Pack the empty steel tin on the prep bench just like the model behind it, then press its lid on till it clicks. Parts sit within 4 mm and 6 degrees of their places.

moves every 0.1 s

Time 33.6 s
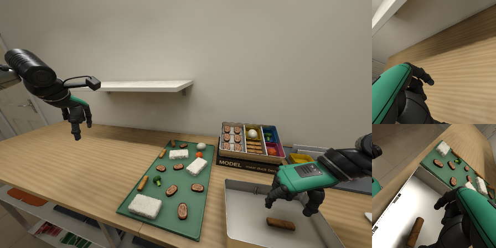C524 R562585300498600500403498525048t515504625i515590625m506543574r490540566l478539559e621563226 L410549345486599498526501403047t515496625i515412626m506457573r490460565l479461559e378526255 E517516

R501465499502513505500 L527561495498513508500i500498500m500500501e498503496
R502456499502517506500 L527561494498513507500m500500501r500500501l500500501
R501446499503520507500 L531559494498513507500
R501440499504523508500 L535556493499512507500
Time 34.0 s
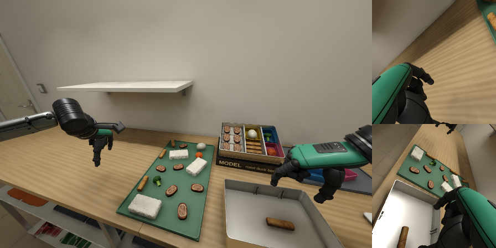C524 R562566300490599506413489548048t515504625i515590625m506543574r490540566l478539559e623558223 L422574343474597498508500400052t515499625i515408626m506456574r490460566l479461560e377529256 E517516

R500437499505524508500 L544546492500512507500
R500436498506525508500 L552532490500512507500
R500436498506525507500e504478495 L554517491501511507500
R500437498507525507500 L551506491501509506500
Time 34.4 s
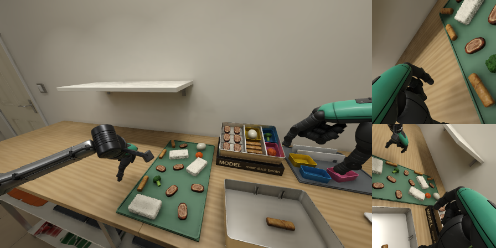C524 R562540300484597518436476573048t515504625i515590625m506543574r490540566l478539559e625550219 L442586339465594503492500400052t515499625i515408626m506456574r490460566l478461560e383555270 E517516

R500436498507524506500 L542500492501507505500
R500436498508524505500 L532500494500506504500
R502437500508525504500 L518501497500504502500
R506439504509525504500 L507501499
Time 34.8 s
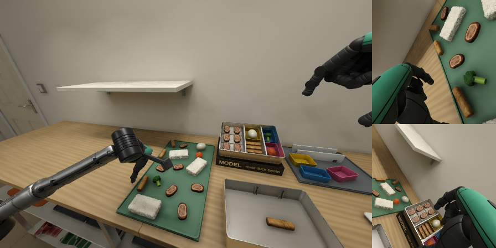C524 R563514300487593534467463587048t515504625i515590625m506543574r490540566l478539559e624540225 L453586338461592506484500401052t515499625i515408626m506456574r490460566l478461560e393568280 E517516

R517453515509525503500
R532472527509525502500
R542492535509525501500
R544504538510524500500e502503495
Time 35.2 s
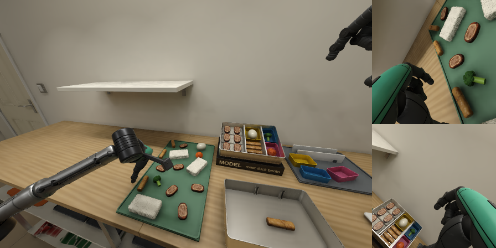C524 R576503312499587549499451587048t515504625i515590625m506543574r490540566l478539559e622534230 L453586338461592506484500401052t515499625i515408626m506456574r490460566l478461560e393568280 E517516

R535520531509522499500
R521532519507520498500
R508535508506516498500
R502530502505511499500
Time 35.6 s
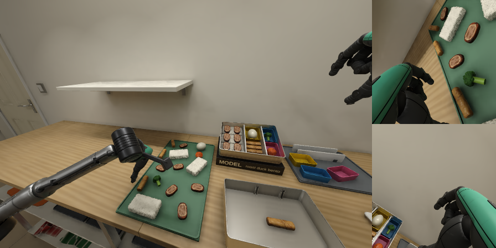C524 R584514320513582556520443579048t515504625i515590625m506543574r490540566l478539559e623538226 L453586338461592506484500401052t515499625i515408626m506456574r490460566l478461560e393568280 E517516

R500519500503506499500
hold
R500502500
R500501500499500500500
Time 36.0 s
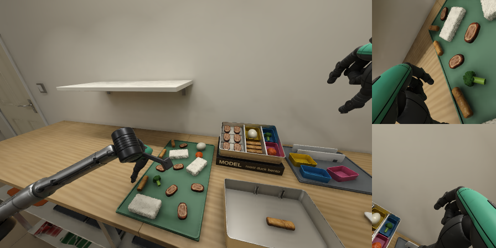C524 R585517320516581557523441578048t515504625i515590625m506543574r490540566l478539559e624540224 L453586338461592506484500401052t515499625i515408626m506456574r490460566l478461560e393568280 E517516

R500500500
L499505500
L497512501
L497518501501499501500
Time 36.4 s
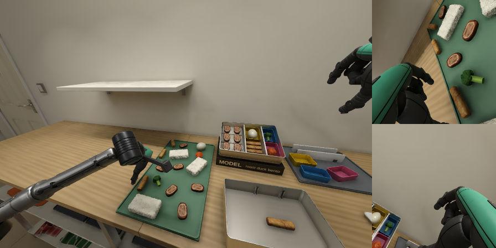C524 R585517320516581556523442578048t515504625i515590625m506543574r490540566l478539559e624540225 L452589338461592506485500401052t515499625i515408626m506456574r490460566l478461560e393568279 E517516

L498521501
L500523500500500500500
L500524500
L500520500
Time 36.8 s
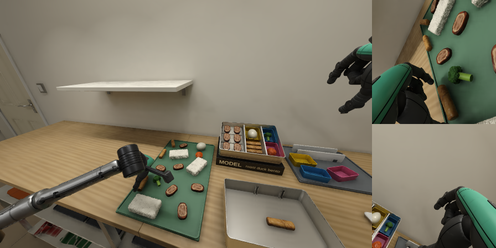C524 R585517320516581556523442578048t515504625i515590625m506543574r490540566l478539559e624540225 L452599338460592506485500401052t515499625i515408626m506456574r490460566l478461560e391569276 E517516

L500514500e498499497
L500508500
hold
hold
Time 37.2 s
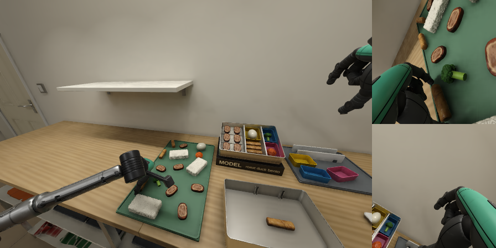C524 R585518320516581556523442578048t515504625i515590625m506543574r490540566l478539559e624540224 L452602338460592506485500401051t515498625i515408626m506456574r490460566l478461560e391569275 E517516

hold
Lt500497500i500502500
Lt500496500i500503500
Lt500496500i500503500
Lt500496500i500503500
Lt500496500i500503500
Lt500496500i500503500
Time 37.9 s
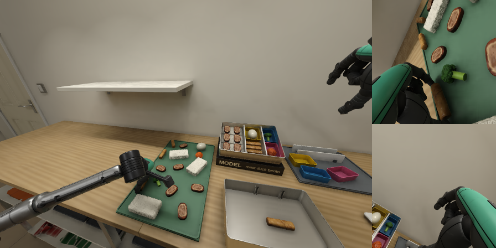C524 R585518320516581556523442578048t515504625i515590625m506543574r490540566l478539559e624540224 L452602338460592506485500401043t515493625i515412626m506456574r490460566l478461560e391569275 E517516

Lt500496500i500503500
Lt500496500i500504500
Lt500498500i500502500m500500499r500500499l500500499
Lt500499500m500500498r500500498l501499498
Lt500498500i500502500m500500497r500500497
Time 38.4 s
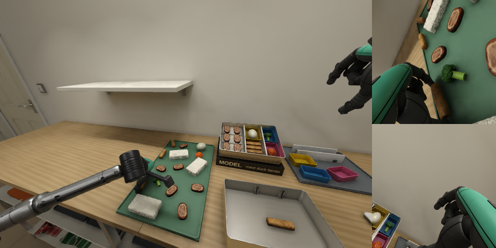C524 R585518320516581556523442578048t515504625i515590625m506543574r490540566l478539559e624540224 L452602338460592506485500401042t515492624i515414626m506456572r490459564l479460558e391569275 E517516

Ll500499498
Lm500500498
Lr500500499l500500499
Li500502500
L500498499
L500493499t500498500
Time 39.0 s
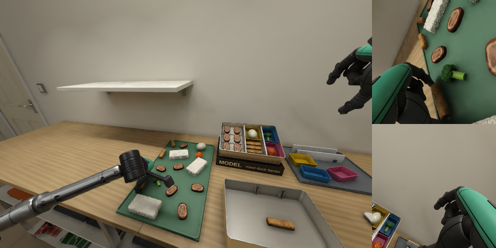C524 R585518320516581556523442578048t515504625i515590625m506543574r490540566l478539559e624540224 L452601338460592506485500401041t515491624i515414626m506456571r490460563l479460557e391569275 E517516

L500485500t500497500i500502500
L500477500
L500473500
L500473500i500503500
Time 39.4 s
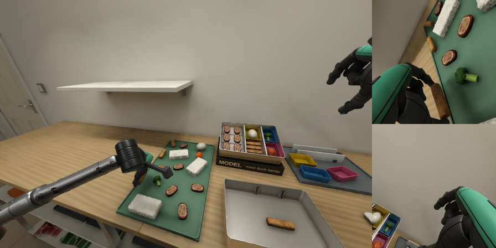C524 R585518320516581556523442578048t515504625i515590625m506543574r490540566l478539559e624540224 L452592338460592507485501401040t515491624i515414626m506456571r490460563l479460557e391568277 E517516

L502473500499499500500
L506473498
R500500500 L512474496500500500500
L521479491e520500521
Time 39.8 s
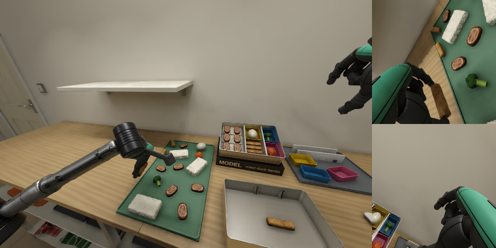C524 R585518320516581556523442578048t515504625i515590625m506543574r490540566l478539559e624540224 L456582337461592506485500401040t515491624i515415625m506456571r490460563l479460557e396568282 E517516

L530483488e520486526
L538488485e518467530
L543493483e520454531
L546497481e526453530
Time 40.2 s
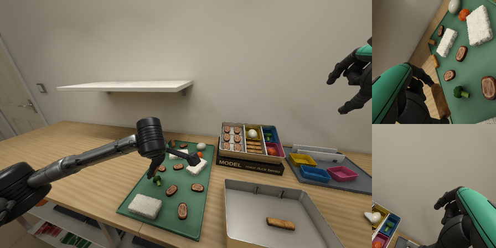C524 R585518320516581556523442578048t515504625i515590625m506543574r490540566l478539559e624540225 L472577331460591506486500401040t515491624i515415625m506456571r490460563l479460557e404557294 E517516

L551498480e537453530
L557500478e549454528
L560500476499502500500e557457523
L559499476500504499500e557459515
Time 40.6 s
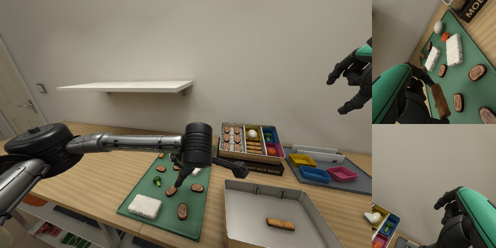C524 R585518320516581556523442578048t515504625i515590625m506543574r490540566l478539559e624540224 L495578322460591506484500401040t515490624i515415625m506456571r490460563l479460557e423539306 E517516

L552500477500512499500e543464507
L544499480500521499500e528472501
L539499482499527500500e517484500
L537499482500529500500e514492500
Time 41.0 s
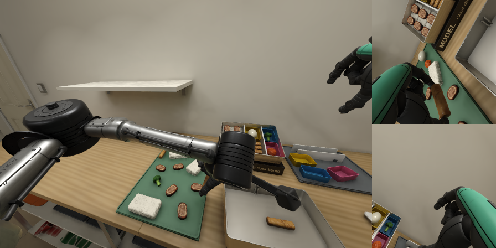C524 R585517320516581556523442578048t515504625i515590625m506543574r490540566l478539559e624540225 L514577314463591517457500410040t515490624i515415625m506456571r490460563l479460557e438527307 E517516

L537499482500530499500
L538499483500530499500t500497500
L538499483499529499500
L538499483500529499500
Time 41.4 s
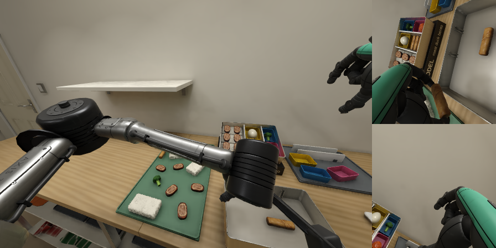C524 R585517320516581556523442578048t515504625i515590625m506543574r490540566l478539559e624540225 L530577308473592530425500434039t515490624i515415625m506456571r490460563l479460557e443526308 E517516

L538499484500529499500
L538499484500529499500i500503500
L537499484500529499500
L537500484500529499500
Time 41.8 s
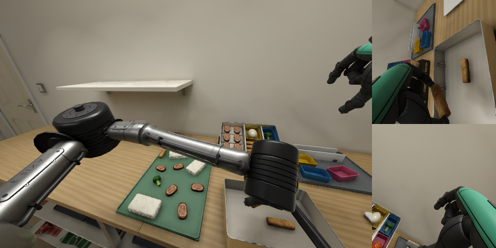C524 R585517320516581556523442578048t515504625i515590625m506543574r490540566l478539559e624540225 L546577302487592538405500469039t515490624i515415625m506456571r490460563l479460557e449529308 E517516

L536504485500529499500
L534509487500528499500
L527514489500526499500
L519517493500522499500
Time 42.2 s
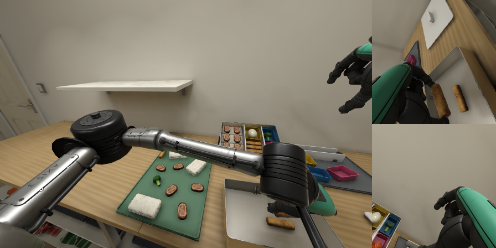C524 R585517320516581556523442578048t515504625i515590625m506543574r490540566l478539559e624540225 L559582297502592540400499506039t515490624i515416625m506456571r490460563l479460557e455533309 E517516

L510517496500517499500
L505514498500512499500
L501508500500506499500
hold
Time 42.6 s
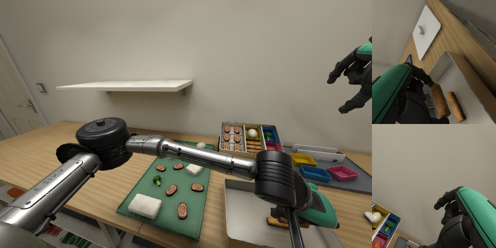C524 R585517320516581556523442578048t515504625i515590625m506543574r490540566l478539559e624540225 L561587296508592539402500520039t515490624i515416625m506456571r490460563l479460557e454538309 E517516

hold
hold
L498503501499501499500
L497509502
L497517502
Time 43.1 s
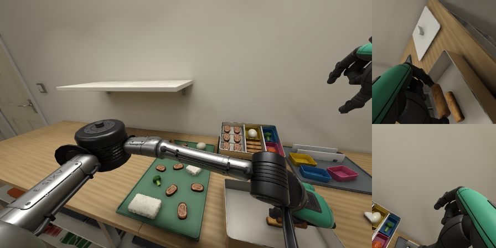C524 R585517320516581556523442578048t515504625i515590625m506543574r490540566l478539559e624540225 L561588296509592538402501521039t515490624i515416625m506456571r490460563l479460557e453540309 E517516

L499522501
L500524500e500510500
L500524500e501510500
L500519499e501509500
